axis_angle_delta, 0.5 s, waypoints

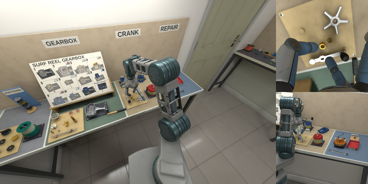R 578 142 71, 0 0 -100, -70 71 0, 28, tips 0 -24 157, 124 0 138, 0 23 157, -124 0 138. Camera 19 154 667, 68 -8 -72, -11 -99 0

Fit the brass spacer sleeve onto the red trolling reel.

position: -0.2 0.3 -4.4; rotation: -0.01 0.01 1.00 7.1; gripper: 2.8; thumb: 0.0 0.0 0.0; index: 0.1 0.0 0.0; middle: 0.0 0.0 0.0; ring: -0.1 0.0 0.0
